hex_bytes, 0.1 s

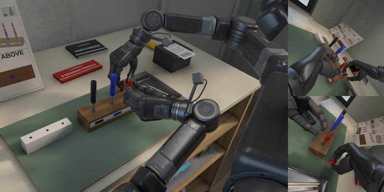R -9 524 768, 0 100 0, -78 0 -62, 23, tips 15 28 124, 23 66 125, 6 66 125, -10 40 66, -22 39 59. L 32 476 657, -48 21 85, 87 0 49, 26, tips 15 -27 125, 24 -67 126, 6 -67 126, -10 -40 66, -21 -39 60. Base. Camera 1376, 7 60 80, 99 -12 0

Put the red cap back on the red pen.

8017FD82A800800800C3A800800800800800800800800800800800800800800800800800800800800800BC2800800800800800800800800800800800800800800800800800800
